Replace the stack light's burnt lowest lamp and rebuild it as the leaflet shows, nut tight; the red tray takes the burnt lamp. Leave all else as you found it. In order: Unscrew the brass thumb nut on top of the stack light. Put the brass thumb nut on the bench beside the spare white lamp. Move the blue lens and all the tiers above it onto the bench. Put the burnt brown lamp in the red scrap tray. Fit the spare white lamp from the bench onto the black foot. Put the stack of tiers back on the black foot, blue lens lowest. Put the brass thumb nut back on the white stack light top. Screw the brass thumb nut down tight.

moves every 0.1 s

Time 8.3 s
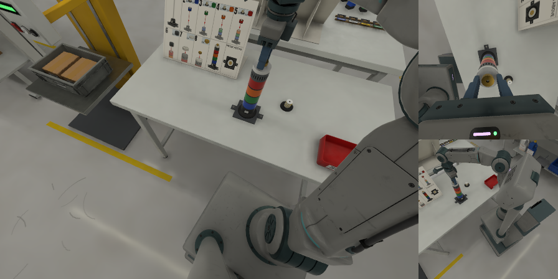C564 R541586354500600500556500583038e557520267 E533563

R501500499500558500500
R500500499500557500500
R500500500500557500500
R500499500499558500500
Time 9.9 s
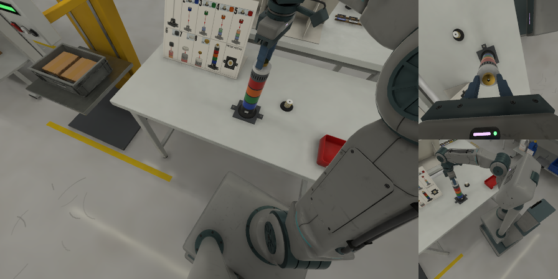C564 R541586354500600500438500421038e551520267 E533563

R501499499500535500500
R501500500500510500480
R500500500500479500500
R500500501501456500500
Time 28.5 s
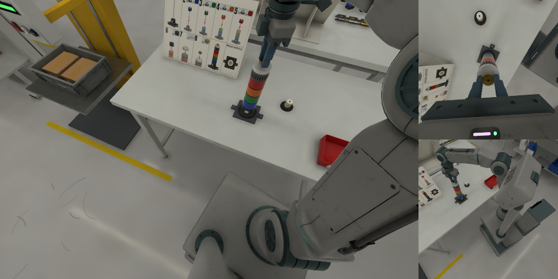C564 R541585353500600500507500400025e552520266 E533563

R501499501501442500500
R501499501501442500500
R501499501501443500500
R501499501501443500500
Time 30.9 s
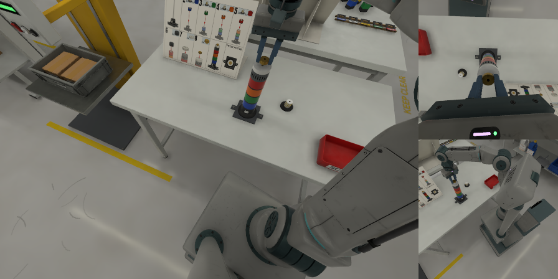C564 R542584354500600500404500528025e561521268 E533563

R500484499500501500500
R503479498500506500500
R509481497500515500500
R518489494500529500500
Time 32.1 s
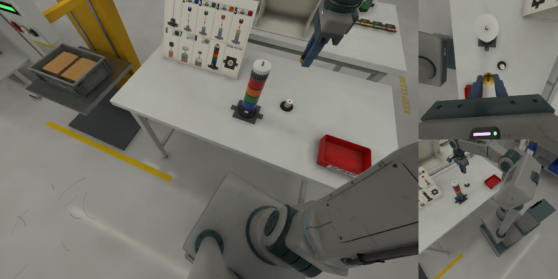C564 R569578345500600500534500594025e560518258 E533563

R526513492499558500500
R521520493499557500500
R516526495500557500500
R510533497500558500500
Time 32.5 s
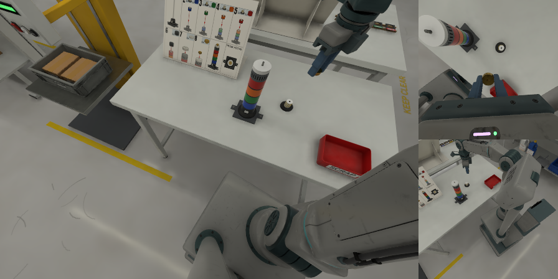C564 R578586343500600500592500539025e560518257 E533563

R505539499500558500500
R502543500500558500500
R501546500500558500500
R500546500500558500500
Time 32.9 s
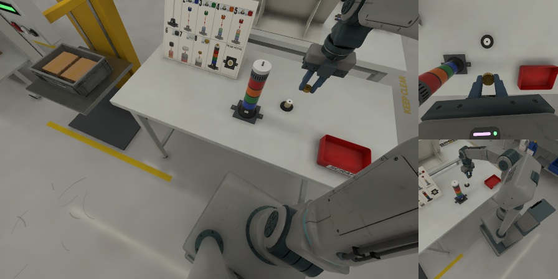C564 R580603342500600500590500457025e561519260 E533563

R500546500500558500500
R500546500500557500500
R500545500500555500500
R500546500500548500500
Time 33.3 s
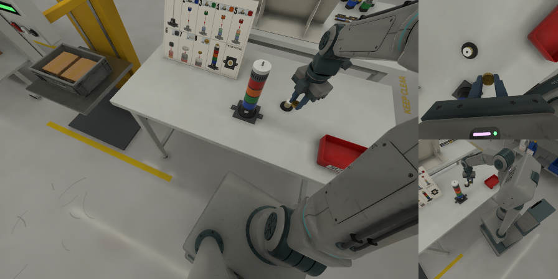C564 R579620342500600500540500408025e563521267 E533563

R500547500500538500500
R500544500500522500500e510510522
R500538500
R501527500501502500500
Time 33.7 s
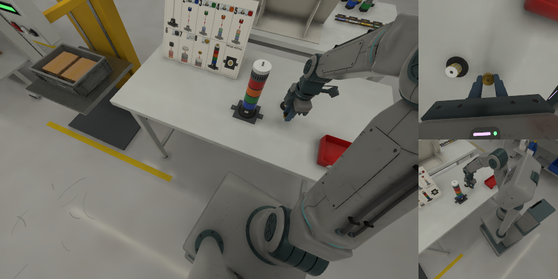C564 R579641342500600499495499400025e566525277 E533563

R500517500
R500507500
hold
R500501500
hold
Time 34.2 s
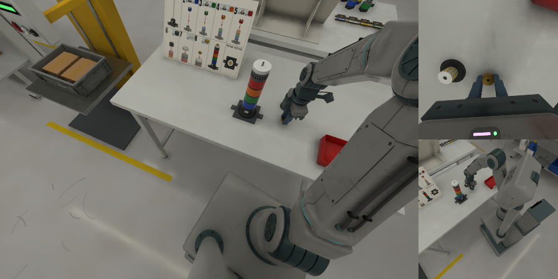C564 R580645342500600500495500400025e567526279 E533563

R500501500500500500519
hold
hold
hold
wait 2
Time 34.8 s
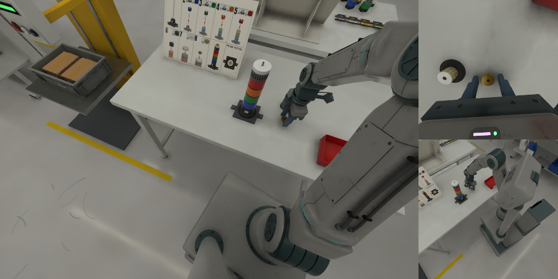C564 R579646342500600500495500400044e567526279 E533563

R499485500500500501500
R497472501500500504536
R488469505501500512500
R479476510501500521500
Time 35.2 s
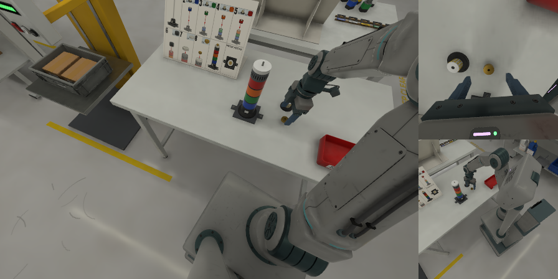C564 R577637343493600501495500400080e567524275 E533563

R467483515502499532500
R459488518503499540500
R460490519503500542500
R465490517503500538500
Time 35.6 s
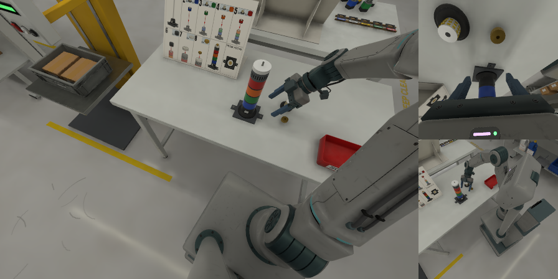C564 R560631350440580503495500400080e579529279 E533563

R474492512502500528500
R484495508502500519500
R492497504501500510500
hold
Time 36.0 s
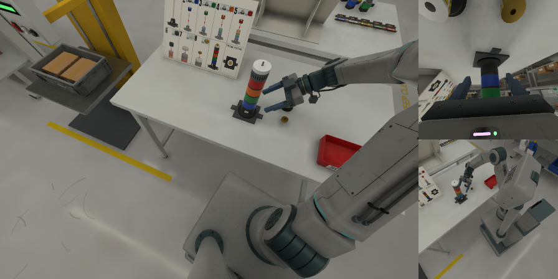C564 R554629353423564504495500400080e588535283 E533563

hold
hold
hold
R488501500
R476502500
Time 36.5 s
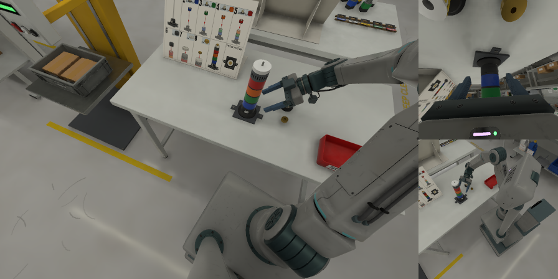C564 R554629353423564504495500400080e588535283 E533563

R469502501
R470501501
R475501500
R481501500
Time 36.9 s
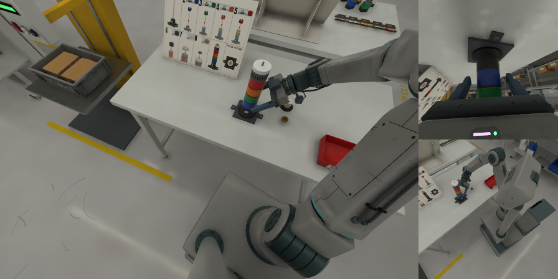C564 R541629353423564504495500400080e584534284 E533563

R491501500
R497500500
hold
hold
R500500500500500500469
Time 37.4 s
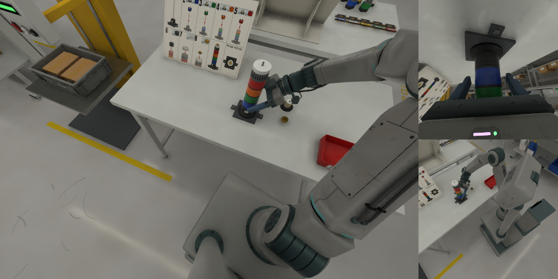C564 R538630353423564504495500400080e583534285 E533563

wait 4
R500500500500500500492
hold
hold
R500491500
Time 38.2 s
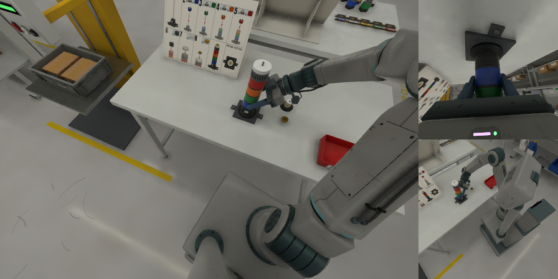C564 R538629353423564504495500400055e583534285 E533563

R500482500
R500471500
R500465499
R500461500
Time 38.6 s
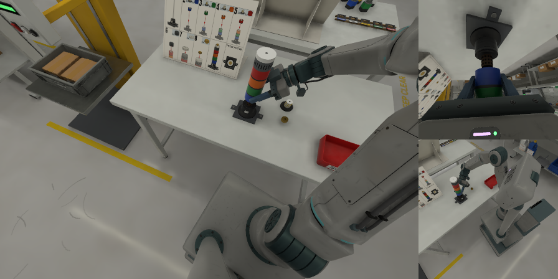C564 R538617353424564504495500400055e579530280 E533563

R500460500
R500461500
R500461500
R500462499
